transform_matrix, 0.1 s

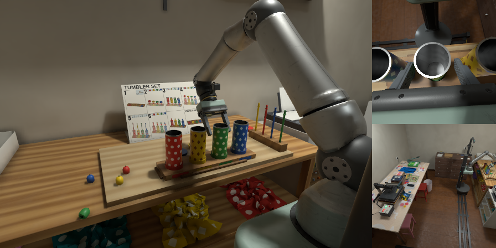R 466 19 139, -64 0 -77, 0 100 0, 75. Base. Camera -148 447 419, 86 -40 -33, -42 -91 1
matrix: -0.772 0.002 -0.636 0.466 0.003 1.000 -0.001 0.019 0.636 -0.003 -0.772 0.139; gripper: 0.075
base: 0.000 0.000 0.000

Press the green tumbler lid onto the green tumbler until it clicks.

matrix: -0.815 0.003 -0.579 0.485 0.006 1.000 -0.004 0.014 0.579 -0.007 -0.815 0.172
